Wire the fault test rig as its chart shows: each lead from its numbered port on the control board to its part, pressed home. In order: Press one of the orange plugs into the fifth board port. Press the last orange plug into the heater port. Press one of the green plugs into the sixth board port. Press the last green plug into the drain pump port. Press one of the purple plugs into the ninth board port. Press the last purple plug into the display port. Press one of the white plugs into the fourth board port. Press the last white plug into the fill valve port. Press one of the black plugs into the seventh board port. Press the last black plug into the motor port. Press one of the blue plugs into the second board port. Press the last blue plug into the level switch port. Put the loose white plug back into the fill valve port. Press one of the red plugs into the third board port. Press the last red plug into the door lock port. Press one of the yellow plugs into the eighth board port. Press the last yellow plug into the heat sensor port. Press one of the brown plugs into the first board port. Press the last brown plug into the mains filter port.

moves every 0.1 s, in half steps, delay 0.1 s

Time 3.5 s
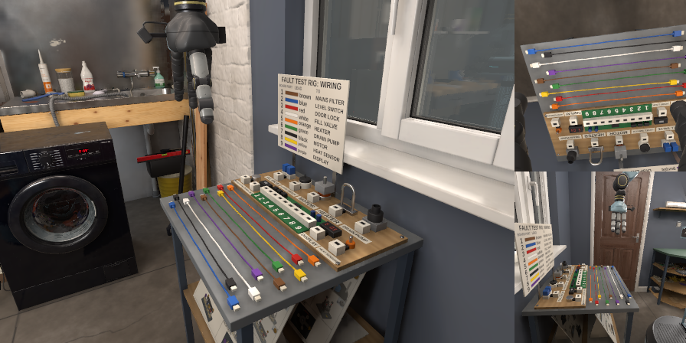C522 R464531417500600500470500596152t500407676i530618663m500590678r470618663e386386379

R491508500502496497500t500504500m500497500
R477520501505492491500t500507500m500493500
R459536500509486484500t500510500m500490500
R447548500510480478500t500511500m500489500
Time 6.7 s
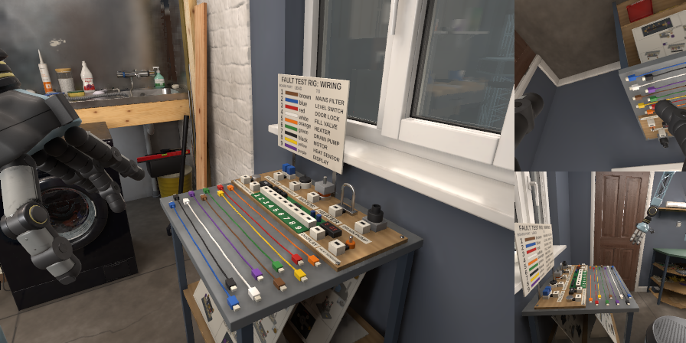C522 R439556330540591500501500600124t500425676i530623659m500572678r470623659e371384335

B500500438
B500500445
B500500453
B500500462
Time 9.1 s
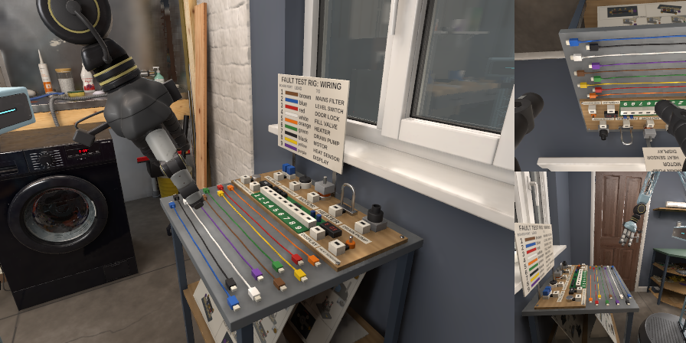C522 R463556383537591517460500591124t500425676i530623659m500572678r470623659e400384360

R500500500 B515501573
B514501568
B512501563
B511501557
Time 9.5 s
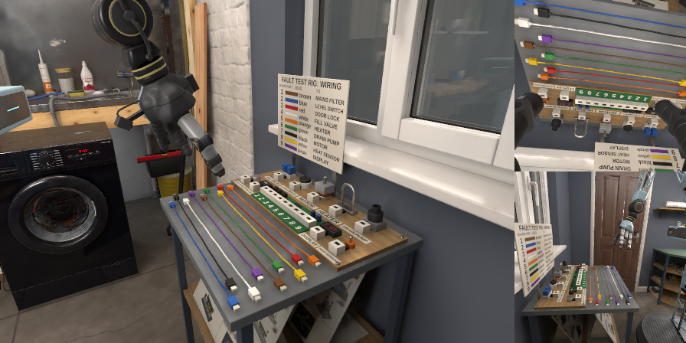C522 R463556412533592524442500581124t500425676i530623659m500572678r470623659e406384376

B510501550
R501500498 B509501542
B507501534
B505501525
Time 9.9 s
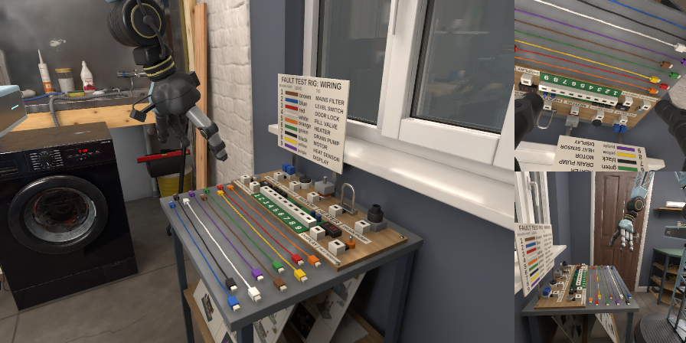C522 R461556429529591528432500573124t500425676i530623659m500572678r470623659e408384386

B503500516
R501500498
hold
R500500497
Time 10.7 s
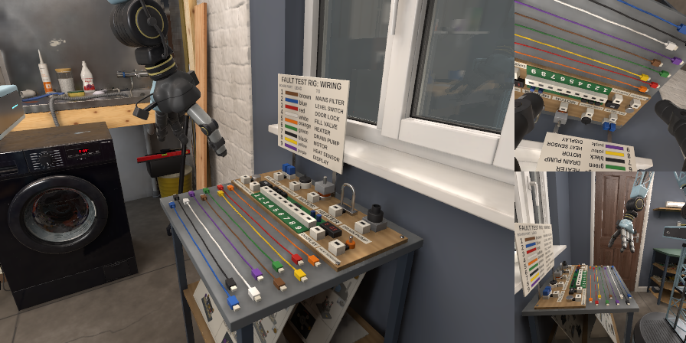C522 R460556433529591529430500571124t500425676i530623659m500572678r470623659e409384388

R510534557489472502500t500508500m500492500
R510540570486466502500t500511500m500490500
R511542576486464502500t500509500m500489500
R511544576488462503500t500507500m500488500
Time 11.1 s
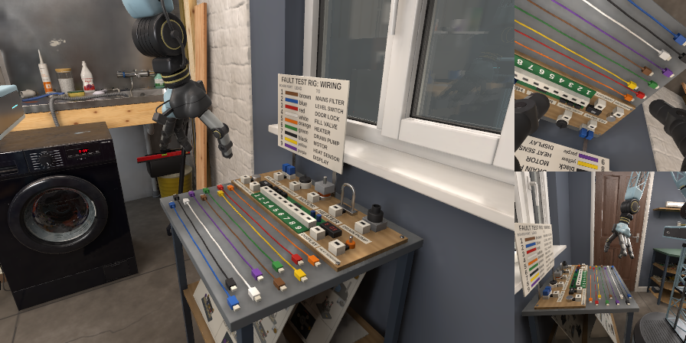C522 R462565447520594526414504551104t500435676i530622659m500563678r470622660e419392400

R511544576489462502500t500505500m500488500
R511544576489464502500t500506500m500488500
R510544577487464500500t500507500m500489500
R512544578486462502500t500509500m500488500
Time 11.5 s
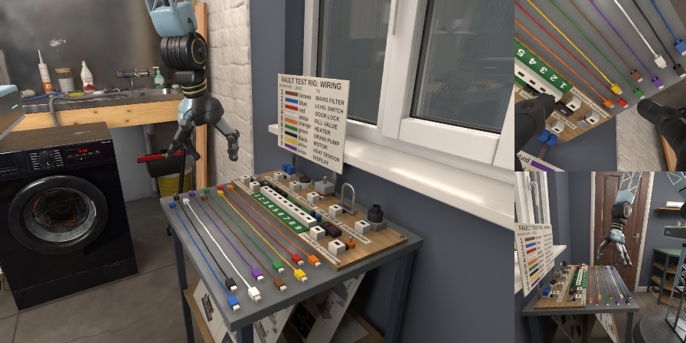C522 R464574463512597521404506526085t500440676i530622659m500549678r470622660e429402410

R511542576486462502500t500509500m500488500
R511542576489464502500t500509500m500488500
R510544577489464502500t500509500m500488500
R510544577489464502500t500510500m500488500e539566549
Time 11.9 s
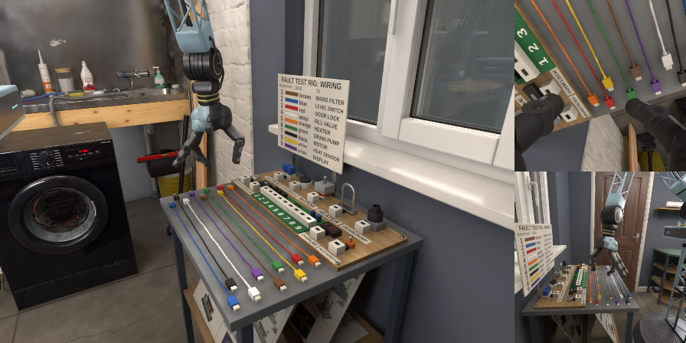C522 R466583479505599514400506497062t500450676i530622659m500535678r470622660e439415418

R511544576487464500500t500512500m500488500
R509544574487464500500t500512500m500489500
R509548569487464500500t500512500m500494500
R509548559489466502500t500512500m500496500
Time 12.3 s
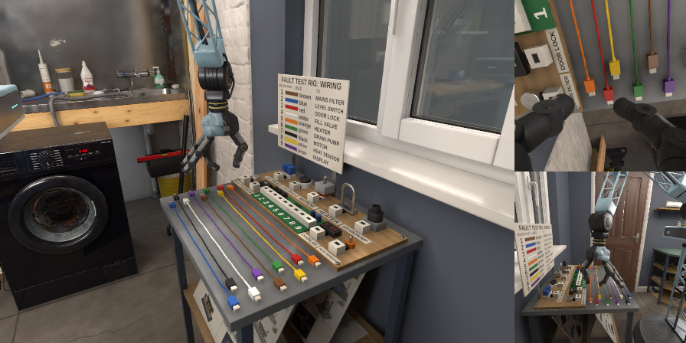C522 R468593494501600505405503470037t500462676i530622659m500522678r470622660e446430428

R505542541492472501500t500512500
R502532524494478501500t500512500
R501518508t500502499i500501499m500495498r500502498
R502506501498496499500t500501500i500503497m500499500r500503497
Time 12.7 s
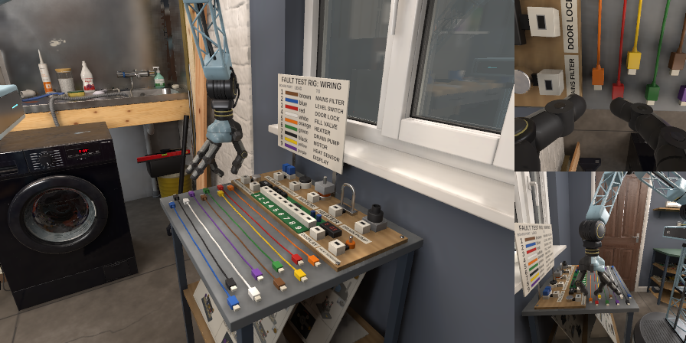C522 R469600500499600500411499455023t500474676i530622660m500520678r470622660e450440433

Rt500502500
Rt500502500i500503497m500499500r500503497
R497500498t500501500i500503497m500502500
R479508492497502508500m500501500
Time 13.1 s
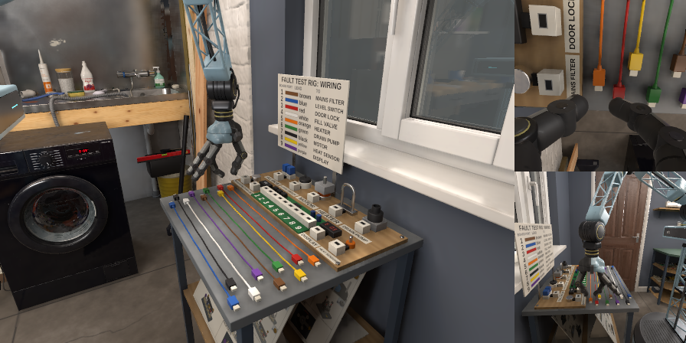C522 R469600500500600500411500455021t500475676i530621660m500519678r470621660e449439433

R462516484495502514500t500501500i500505496m500503500r500505496
R460524483494500515500
R466526485493500512500m500501500
R479530492496500509500t500501500i500501499r500501499
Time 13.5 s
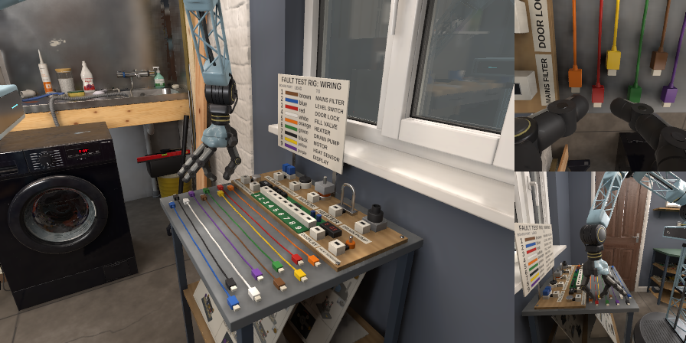C522 R461605497491599495411490456023t500475676i530625657m500522678r470625657e453444432

R491528496
R494520495
R491506496
R485504496
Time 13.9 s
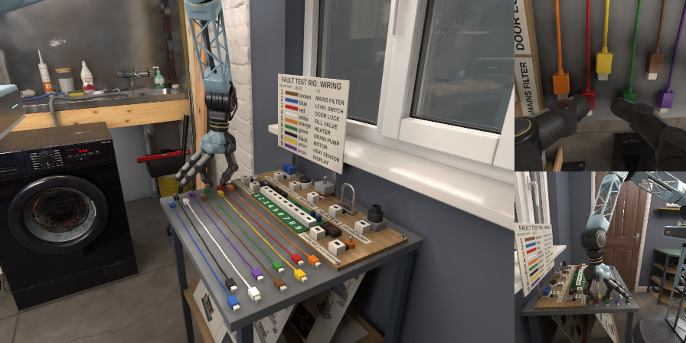C522 R459608496489599495411488456022t500476675i530625657m500522678r470625657e454447433

R487502500t500500501
R492492501
R499480502500500500500m500499500
R514478498502500497500t500502499i500499501m500497499r500499501
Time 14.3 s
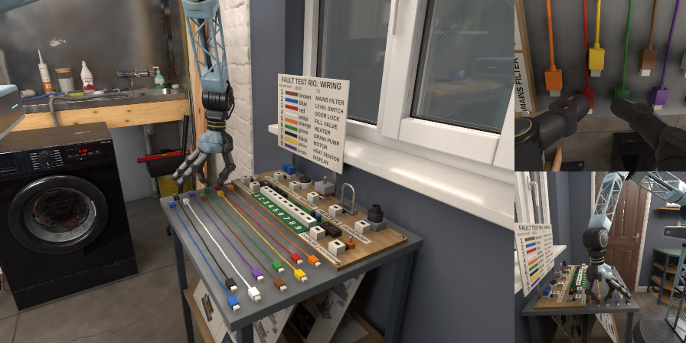C522 R458606497489599495411488456022t500476676i530625657m500521678r470625657e453445433

R531486495502500494500t500504498i500495505m500494498r500495504
R548494493504498491500t500501500i500499500m500500501r500500499
R558496493507498488500i500501499m500501501r500501499
R553496492507500488500i500504496
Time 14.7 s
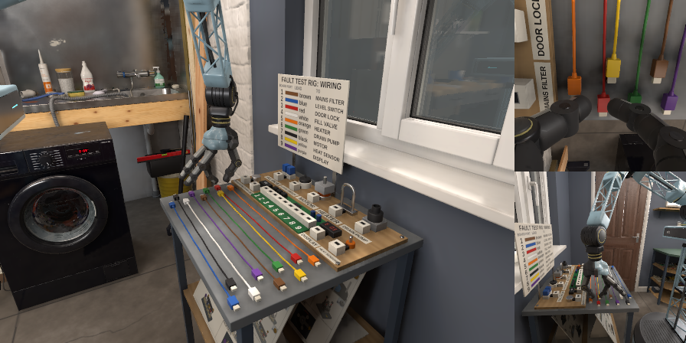C522 R467604495496600498411495455018t500478675i530620661m500519678r470623658e452442431

R539496494504500491500i500505496
R520498497i500504496
hold
R500500500501500498500i500501499
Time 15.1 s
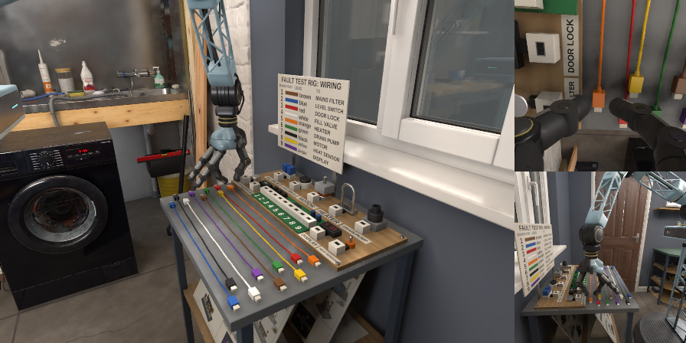C522 R472604495499600500411499455019t500477676i530624658m500520678r470625657e452441430

R500500500
hold
R497500498t500499500m500502500
R487500488498500503500
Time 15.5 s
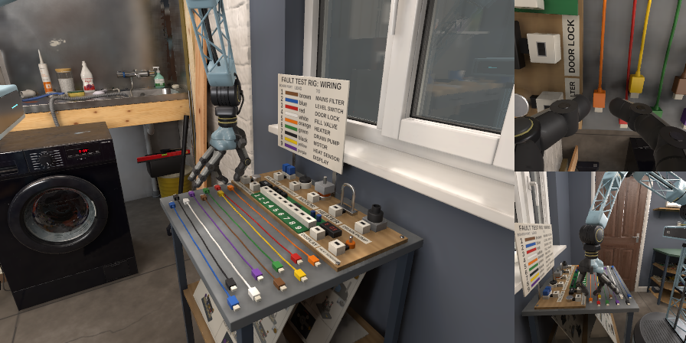C522 R472604495500600500411500455020t500477676i530625657m500520678r470625657e452441430

R474500475496502509500
R461498461493504512500
R456500455493504512500
R462508464494502511500
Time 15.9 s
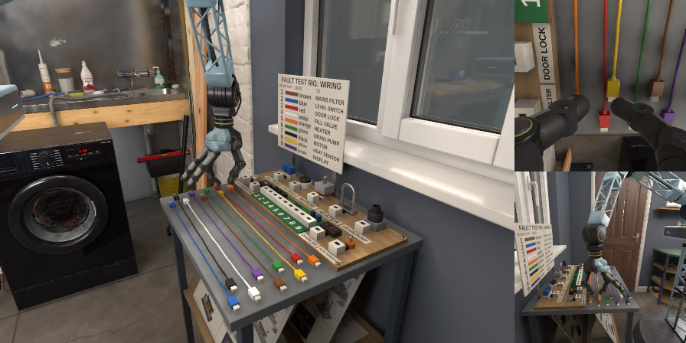C522 R465604487493600497410492457022t500476676i530625657m500522678r470625657e453440426

R477518478497502508500
R491524488498500506500
R496524495
R494516498
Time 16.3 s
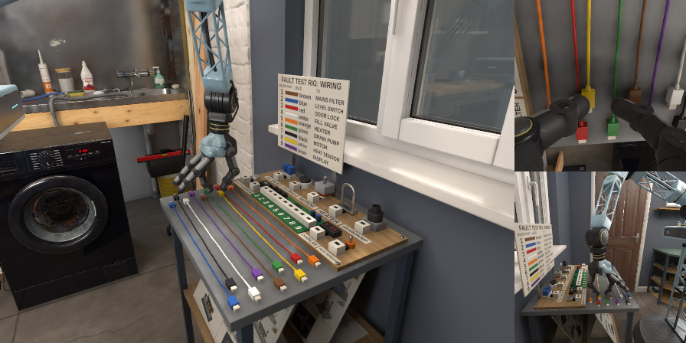C522 R462608484489599495411488457021t500477676i530625657m500522678r470625657e456443425

R488506493
R480506487
R479504482t500501500m500499500
R485492486t500502500i500499501m500496499r500498501
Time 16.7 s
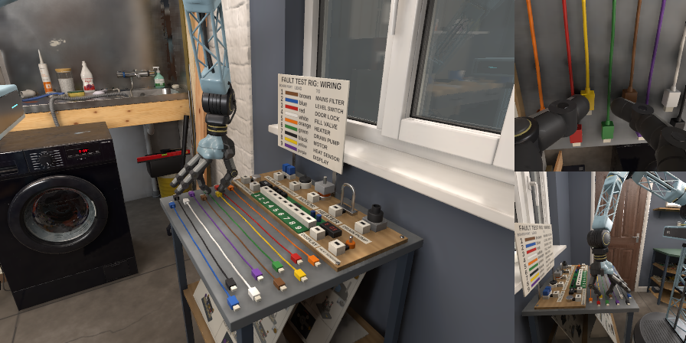C522 R459608483489599495410489457022t500476676i530625657m500522678r470625657e455442426

R498480496500500500500t500503499i500494505m500494498r500493506
R515480514501500496500t500503499i500493506m500494498r500493506
R531486528502500494500t500500501i500501499m500502501r500502498
R547494545504498491500t500499501
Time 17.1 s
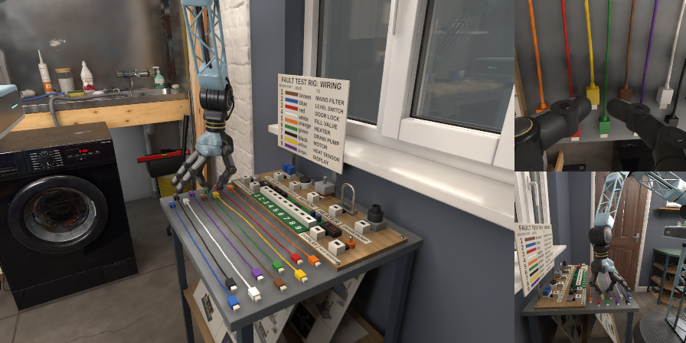C522 R461605485492600496410491457015t500479675i530620661m500517677r470619662e453439426

R558496553507498488500
R550496547506498489500
R535498536504498491500
R520500517
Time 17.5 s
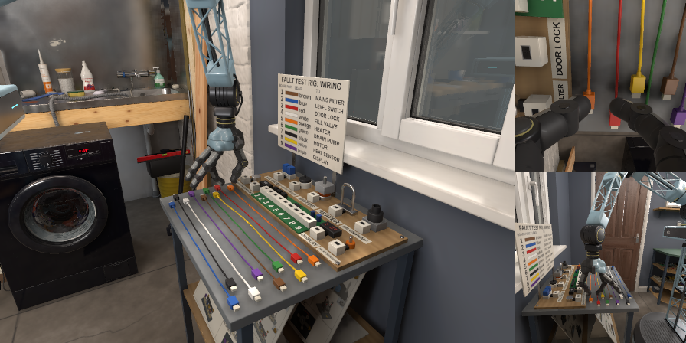C522 R471604494498600499411498455019t500477676i530624658m500520678r470624657e453441429

R506500505
hold
hold
R493508502t500499500m500501500
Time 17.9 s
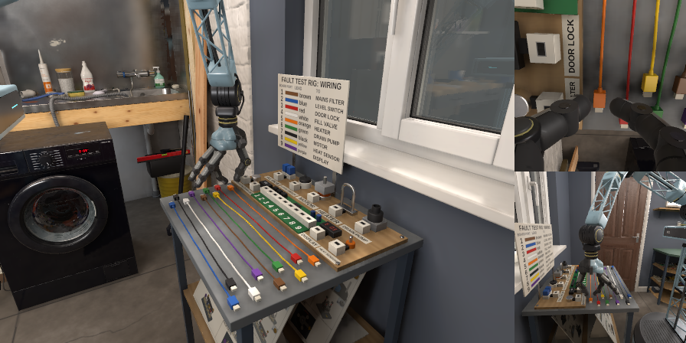C522 R472604495500600500411500455020t500477676i530624657m500521678r470624657e452442430

R488516503500502500500
R489524502
R494526501
R495518496
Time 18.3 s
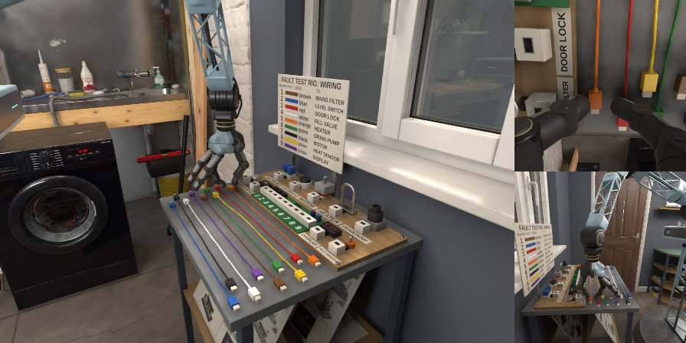C522 R470608495500600500410500456021t500477676i530624657m500521678r470624657e452444433

R492508494
R488504493
R486502492t500498501
R483502492
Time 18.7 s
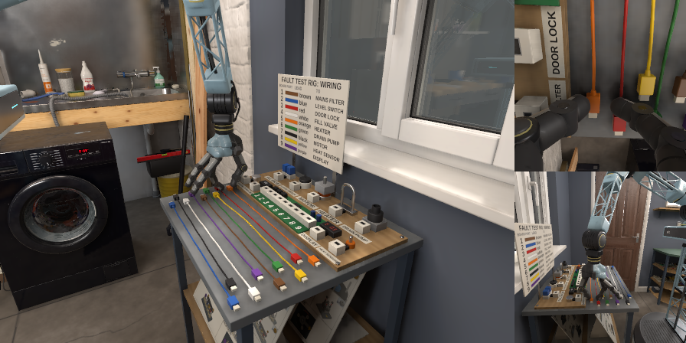C522 R469609494500600500410500456021t500476676i530624657m500521678r470624657e452443434

R485500494t500499500
R489502494
hold
R498502499
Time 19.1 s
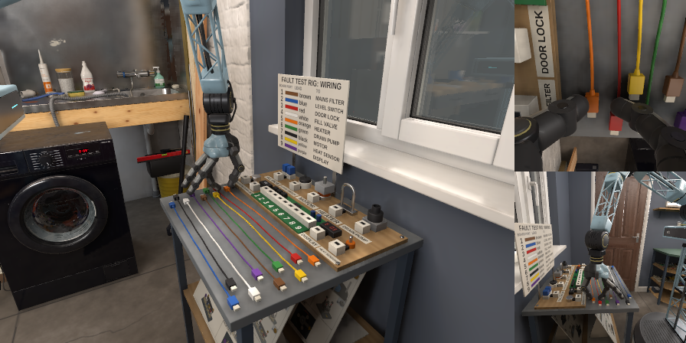C522 R467609493500600500410500456023t500475676i530624657m500521678r470624657e451442434

Rt500501500
R500502500m500498500
R508502499t500504499i500497503m500494498r500498502
R518502499i500493506m500493498r500496504
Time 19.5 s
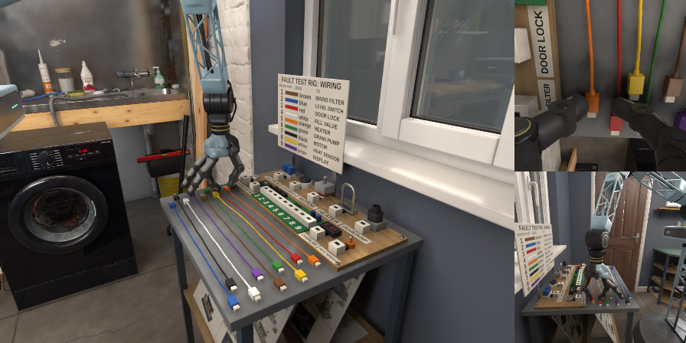C522 R467609493500600500410500456022t500475676i530624657m500521678r470624657e451442434

R516508499t500501500i500501499m500501500r500501500
R507512500
R502510501r500502498
R500504500i500502498
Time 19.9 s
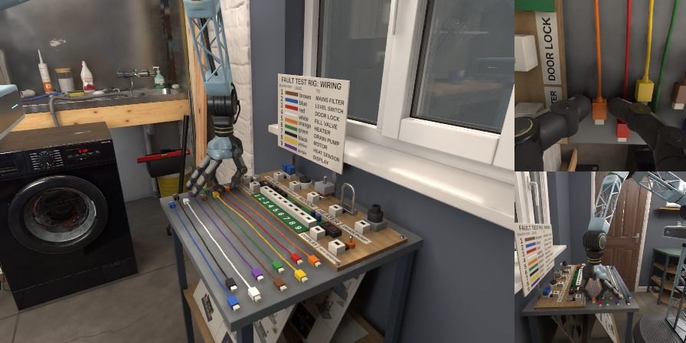C522 R469611493500600500410500456018t500478675i530624657m500520678r470625657e452445433

Rt500499501
Rm500499500
Rt500503501m500496500
hold
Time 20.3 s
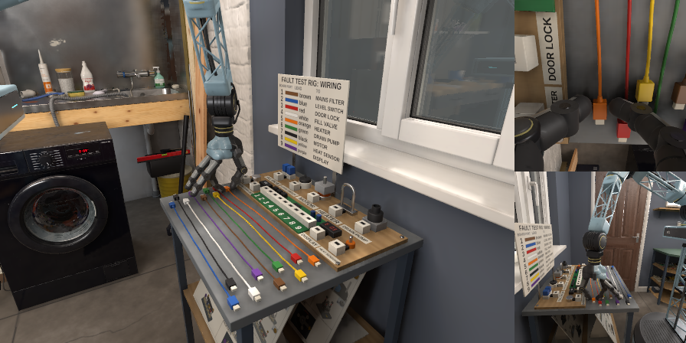C522 R469611493500600500410500456017t500479675i530625657m500519678r470624657e452444433

Rt500503500m500496500
Rt500504500m500496500
Rt500502499i500499501m500497499r500499501
Rt500503499i500494505m500495498r500495505
Ri500493506r500493506
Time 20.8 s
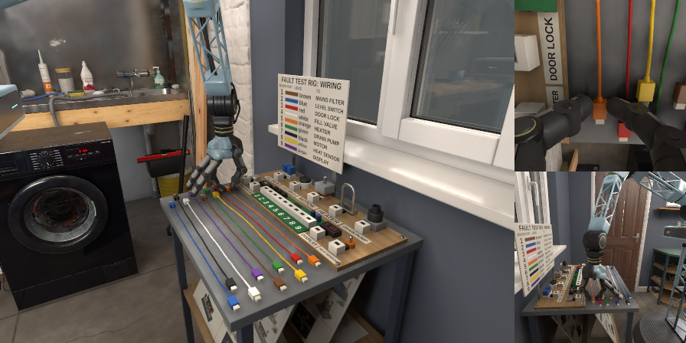C522 R469611493500600500410500456013t500480676i530624657m500516678r470624657e452444433

Rt500504499i500492506m500494498r500493506
Ri500492506m500495498r500493506
Ri500492506r500492506
R498500499i500493505r500494504
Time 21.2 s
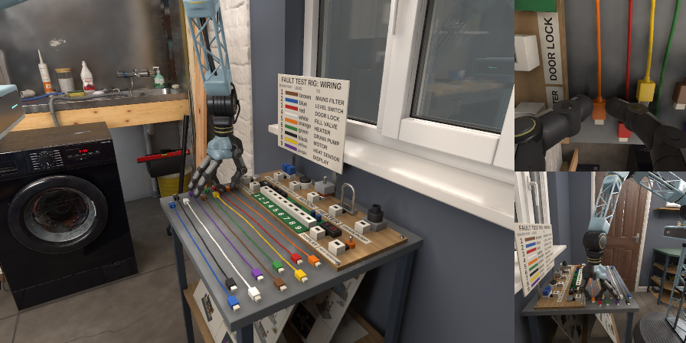C522 R469611493500600500410500456012t500480676i530615665m500516678r470617664e452444434

R498480499i500492505r500498502
R500456500500502500500r500498501
R506442502503510500500t500504499r500497502
R509448504504520501500i500498501r500498501
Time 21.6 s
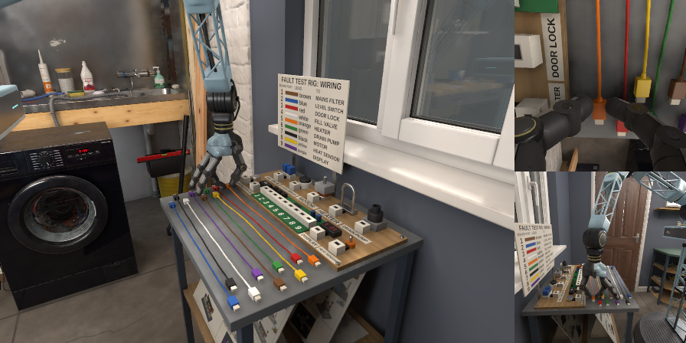C522 R469605493500600501410501457012t500480676i530607670m500516677r470611668e451439431

R515462506504530501500r500497502
R515476506506536502500
R515484506506538502500
R516490505507536500500
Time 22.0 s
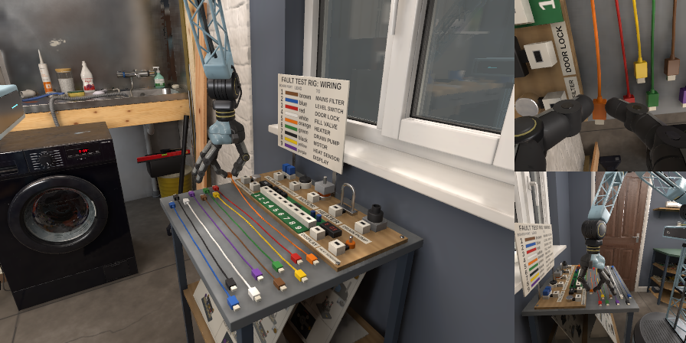C522 R472598495500600505402501478012t500480676i530605671m500516678r470608670e449434428

R515494506507536500500
R514494508507536500500
R517494508507536500500
R518496509507536500500
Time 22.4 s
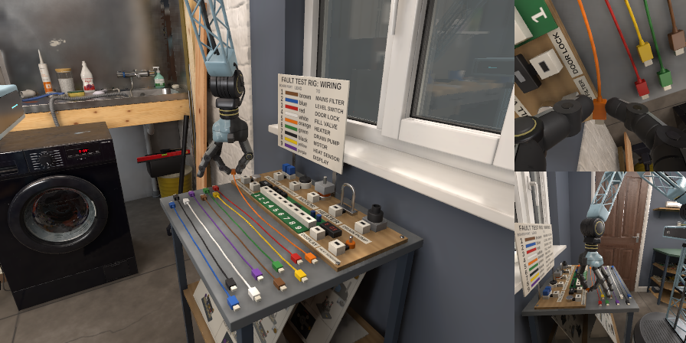C522 R476596496502600509400501505012t500480676i530605671m500516678r470608670e448433429

R520498510506536499500
R523502510506532499500
R526510512503520500500
R526516512502510501500
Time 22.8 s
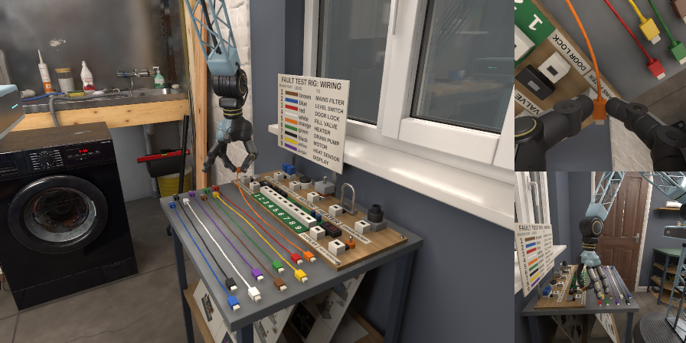C522 R479596498504599513404500527012t500480676i530605671m500516678r470608670e447433431

R518512509
R506504502
hold
hold
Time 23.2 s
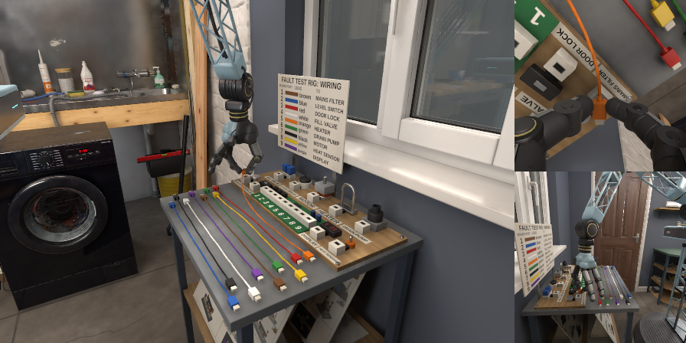C522 R483598500504599513405500532012t500480676i530605671m500516678r470607670e449436431

hold
R500516500
R502530501501500498500
R502534501
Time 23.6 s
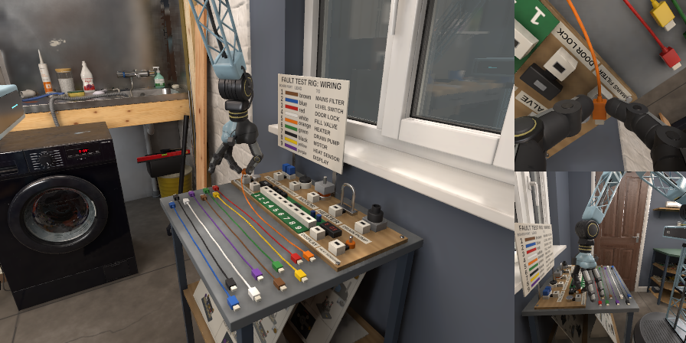C522 R483600500504599513405500532012t500480676i530605671m500516678r470607670e449438433

R500526500
R497516498
R500506500
R500488500499502502500
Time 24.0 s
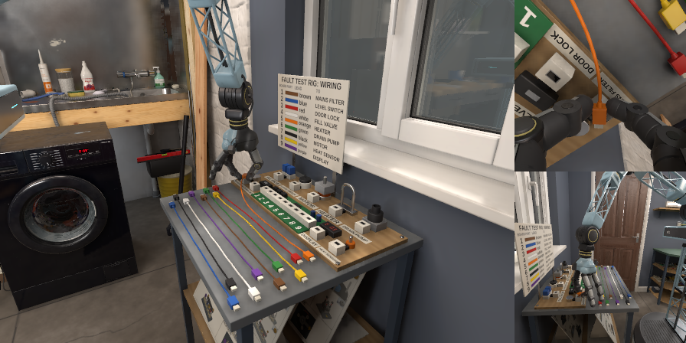C522 R483605500505599514405500532012t500481676i530605671m500516677r470607670e450440434

R498474499496506502500
R496474499494514505500
R492484504491522508500
R492492504487528510500e486504525
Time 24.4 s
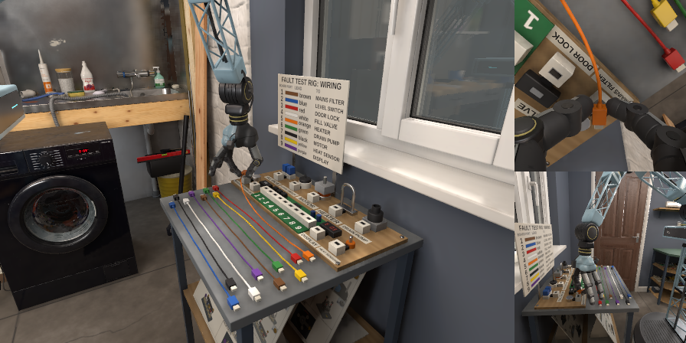C522 R482601500503599510408499538012t500481676i530605671m500516677r470607670e448438435

R490496503486530512500e486508529
R488496503486530512500e491512526
R490498500486532512500
R490498500486532512500t500505498m500496499
